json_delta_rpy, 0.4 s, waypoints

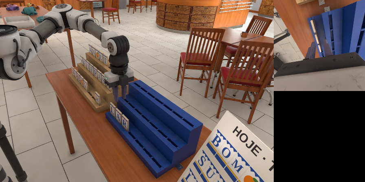R 595 -129 152, 0 0 -100, 100 -1 0, 26. Base. Camera 269 -709 592, 49 69 -52, 82 -57 2

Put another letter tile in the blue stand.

{"arm": {"position": {"x": 32.0, "y": 164.4, "z": 25.0}, "rotation": {"roll": 0.1, "pitch": 0.1, "yaw": 0.0}}}
